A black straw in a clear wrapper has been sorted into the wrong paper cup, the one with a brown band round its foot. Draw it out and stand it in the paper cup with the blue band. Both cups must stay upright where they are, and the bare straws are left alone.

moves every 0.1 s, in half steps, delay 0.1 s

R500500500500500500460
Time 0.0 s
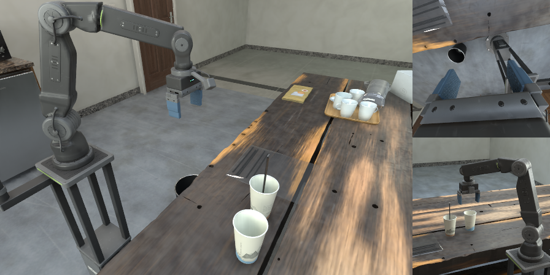C532 R485582424500600500445500417094

R509500496500500500460
R526502489499500498460
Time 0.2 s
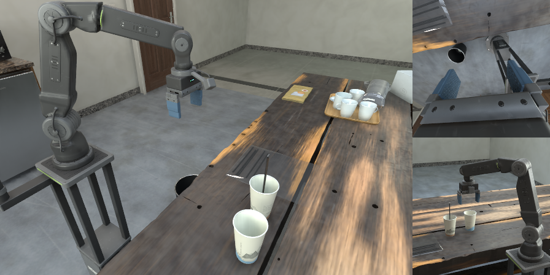C532 R485581424500600500445500417094

R552504478495500494500
R576506468493500490460
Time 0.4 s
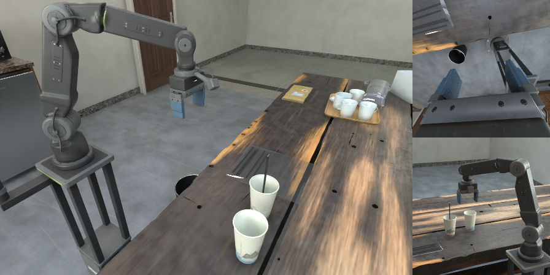C532 R490582422502600499445500416079

R590508462492500485463
R595510459490500483500
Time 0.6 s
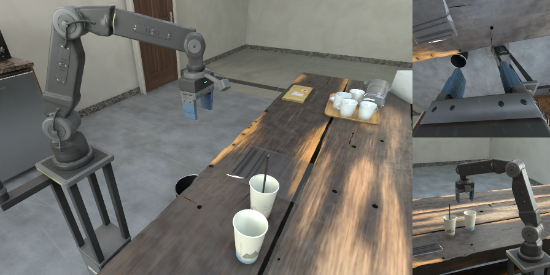C532 R500583418507600496445500417061

R598512458487500482500
R600514456485500479500
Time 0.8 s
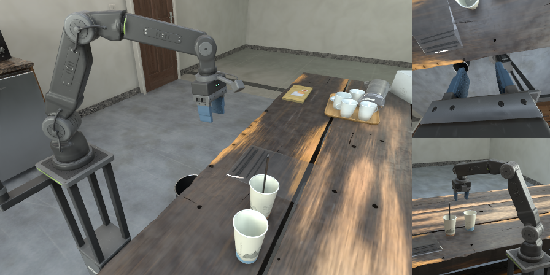C532 R510584414513599491445500417045

R600516458487500480500
R598520458489500480500
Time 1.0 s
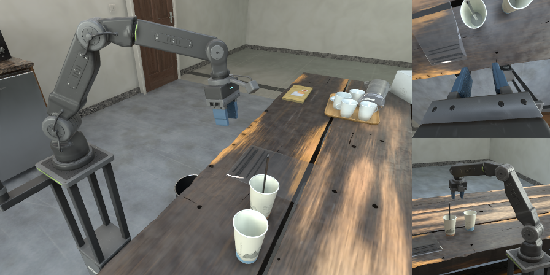C532 R520586409520597487445500417042

R591526458490500485500
R584534462491500487500
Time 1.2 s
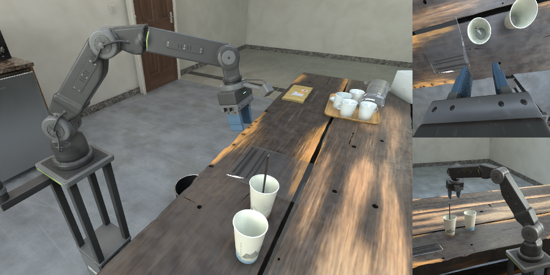C532 R530588405525595483445500417042

R567538470
R546538478
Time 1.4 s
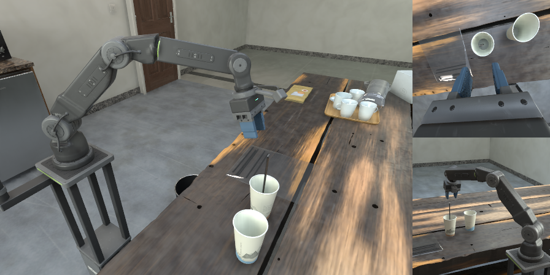C532 R537592401528594481445500417042

R524528488
R509514496
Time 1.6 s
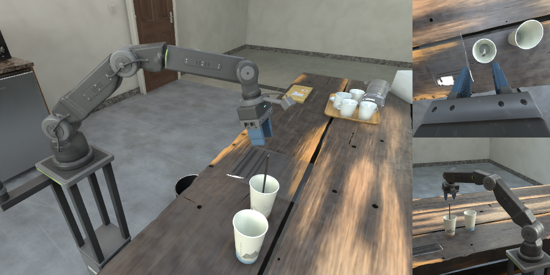C532 R540596400528594481445500417042

hold
hold
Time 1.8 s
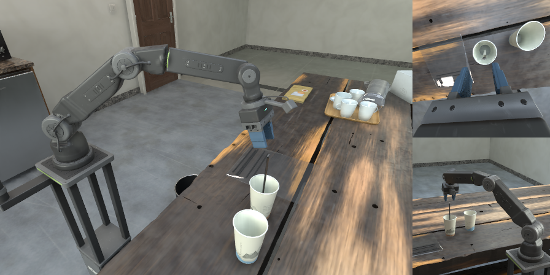C532 R541596400528594481445500417042

R500502500501500498491
R502516494
R503536490498500499500
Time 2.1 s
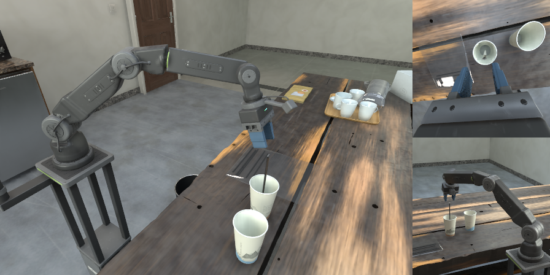C532 R541596400529594482445501417042

R510556486
R517568486
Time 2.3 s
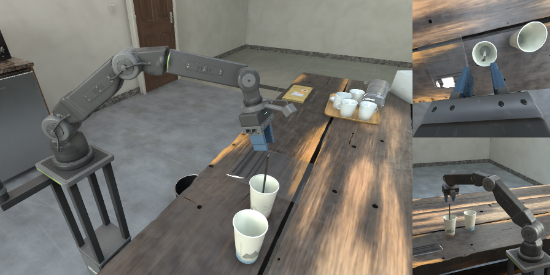C532 R541601399529594481445500416033

R517560486
R513542491500500500474
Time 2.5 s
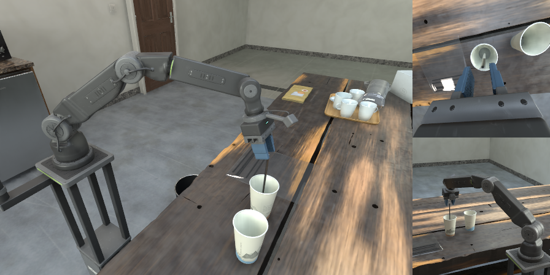C532 R543607397529594481445500417033

R508520494
R505506497
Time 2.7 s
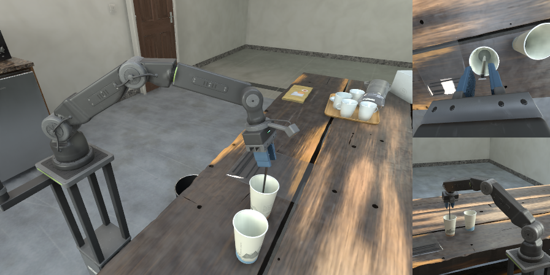C532 R544611396529594481445500417024

R502500499
hold
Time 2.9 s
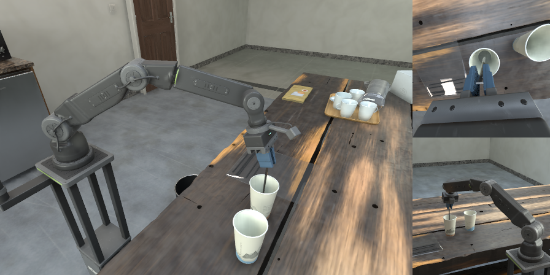C532 R545612396529594481445500417010

hold
R499480502501500498497
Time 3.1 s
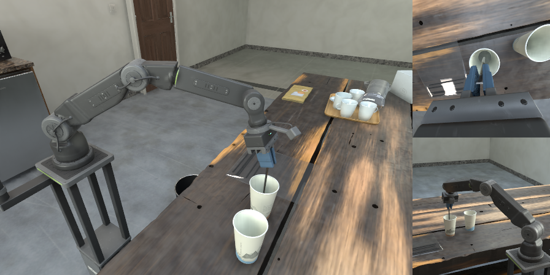C532 R545612396529594481445500417010

R498456501499500498500
R495428503497500497500
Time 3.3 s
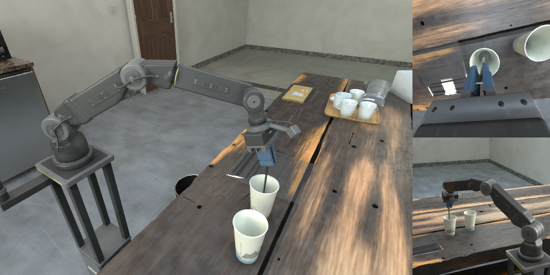C532 R544608396530593481445500417010

R492410506497500495500
R490394507498500493500
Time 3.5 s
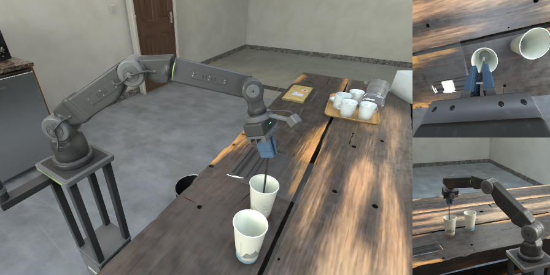C532 R544599397531593479445500417010

R484394504496500493500
R479398488494500492500
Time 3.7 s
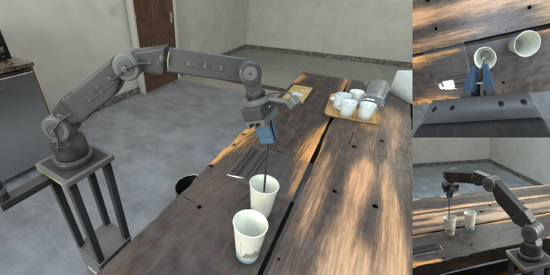C532 R542587397534592478445500417010

R470408468494500492500
R459434442495500494500
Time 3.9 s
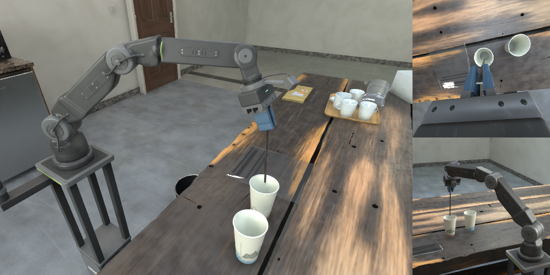C532 R540579395536590477445500416010

R452460421495500494500
R452484409497500495500
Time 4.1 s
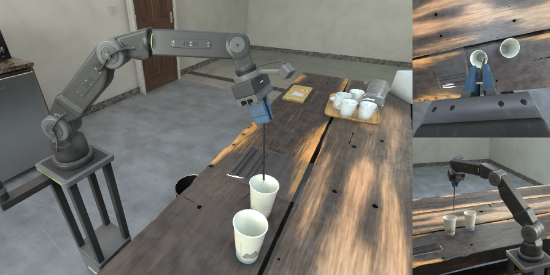C532 R534573386538589475445500416010

R453496405
R458506409
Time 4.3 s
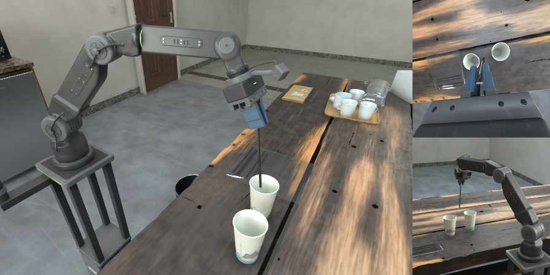C532 R529572376540588475445500416010

R465512419
R475518443
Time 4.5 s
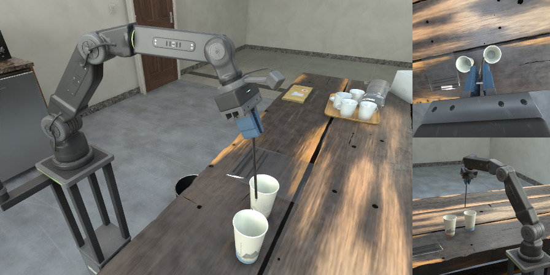C532 R526573369540588475445501416010

R485522466
R494514486
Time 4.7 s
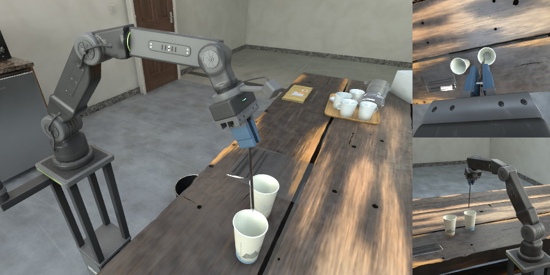C532 R524575363540588475445501416010

hold
hold
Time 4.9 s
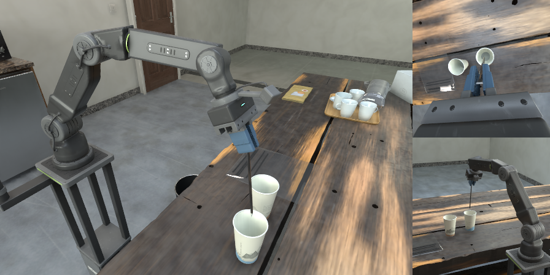C532 R523576363539588475445500416010

R499520502
R497542503
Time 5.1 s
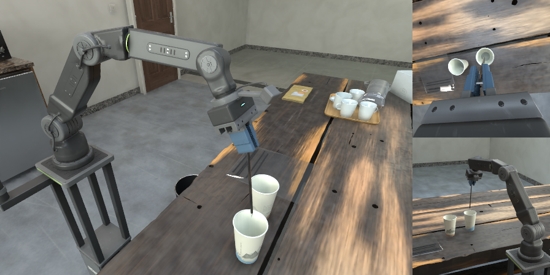C532 R523577363540588474445500416010

R494570505498500499500
R492590506
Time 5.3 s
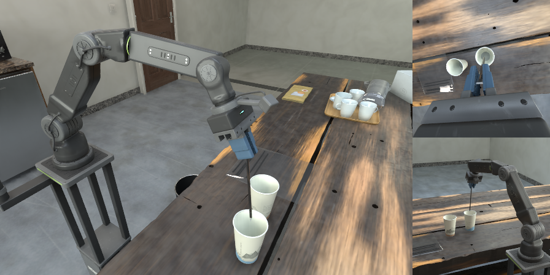C532 R523584363540588474445500416010

R492602506
R492598506
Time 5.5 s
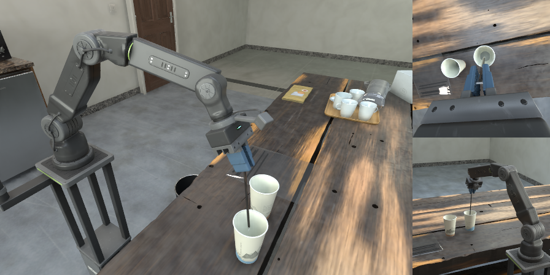C532 R522595364540588474445500416010

R494586507
R494570505
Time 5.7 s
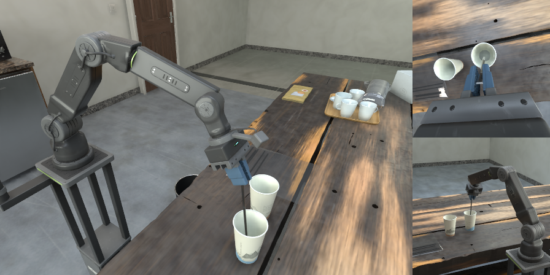C532 R521605365540588474445500416010

R496550501
R496534501
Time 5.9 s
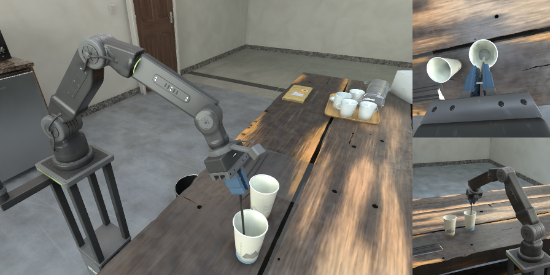C532 R521610365540588474445500416010

R498518501
R500506500500502500533
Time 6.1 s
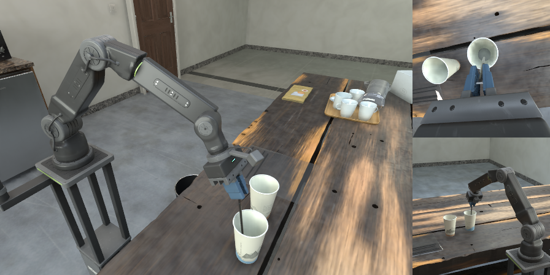C532 R520612365540588474445500416010

hold
R500500500500500500500
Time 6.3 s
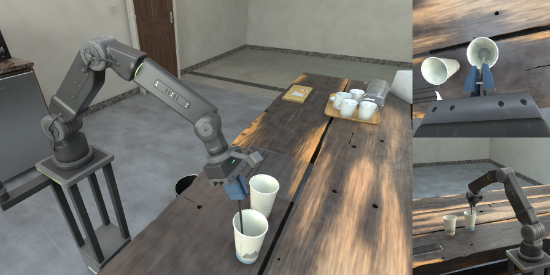C532 R520613365540588473444500417010

hold
hold
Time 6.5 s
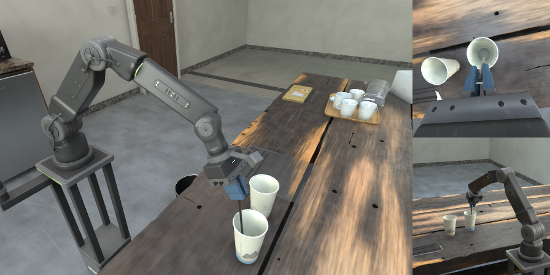C532 R520613365540588474445500417014

hold
hold
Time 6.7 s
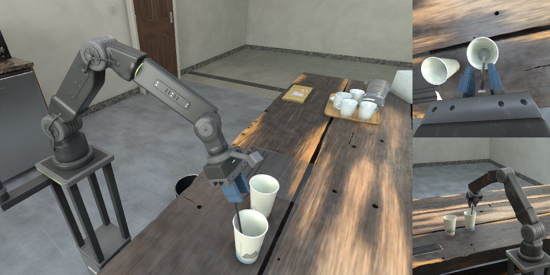C532 R520613365540588474445500417036

hold
hold
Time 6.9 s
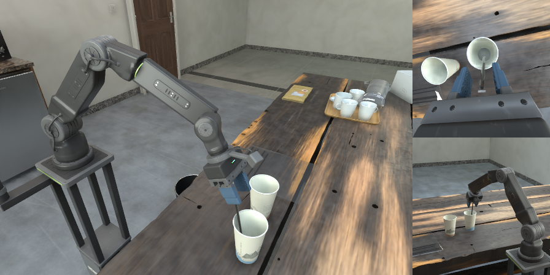C532 R520613365540588474445500417043

hold
R498484501500500500540
R495464503500500500540
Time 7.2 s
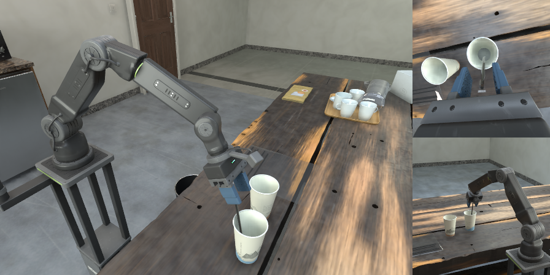C532 R520613365540588474445500417043

R492440506500500500540
R490424507500500500540
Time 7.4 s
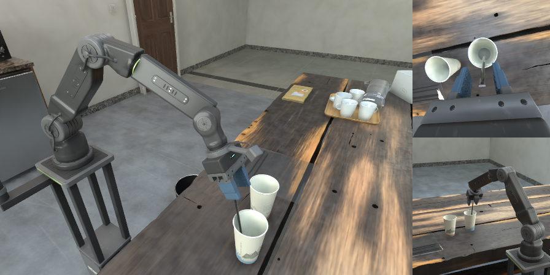C532 R519606365540588474445500417048

R490414507500500500540
R490418507500500500536
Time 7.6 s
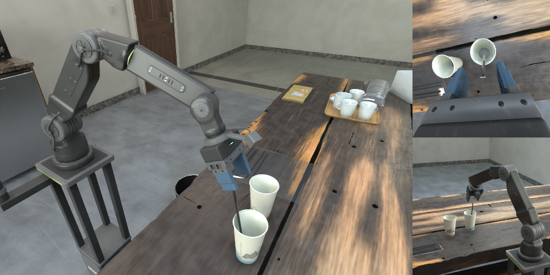C532 R519599366540588473445500417062

R492434506
R493454504
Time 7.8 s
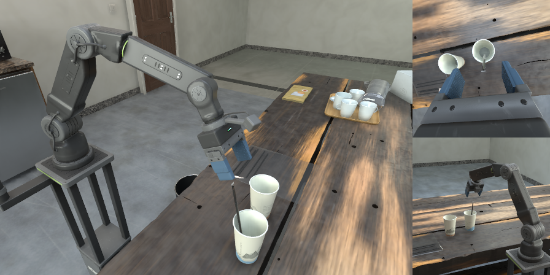C532 R517589367540588473445500417084

R497476503
hold
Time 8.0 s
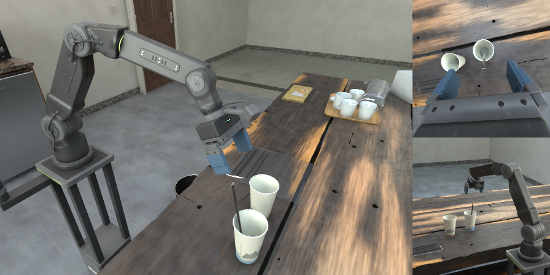C532 R517586367540588473445500417093

hold
hold
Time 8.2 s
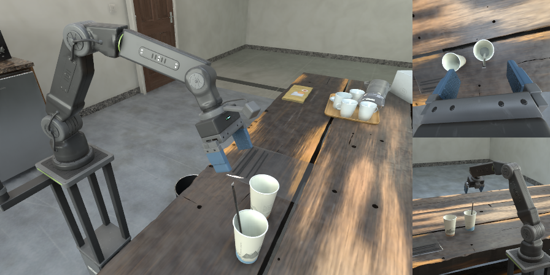C532 R517586367540588473445500417093

hold
hold
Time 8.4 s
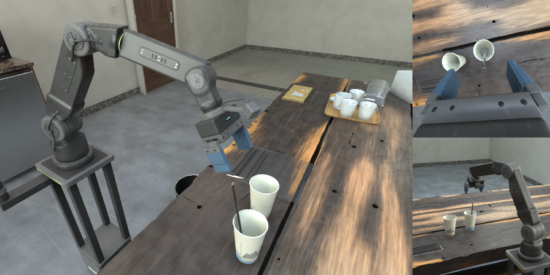C532 R517586367540588473445500417093

hold
hold
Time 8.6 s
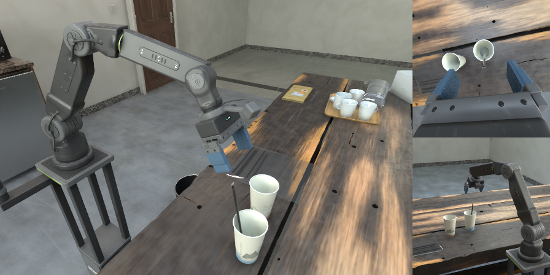C532 R517586367540588473445500417093

hold
hold
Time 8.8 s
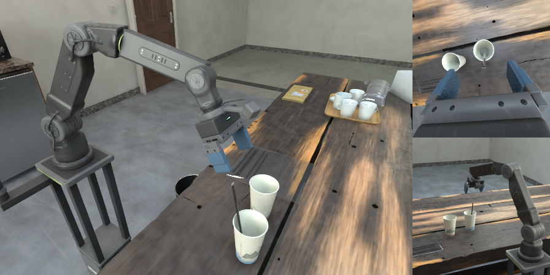C532 R517586367540588473445500417093

done
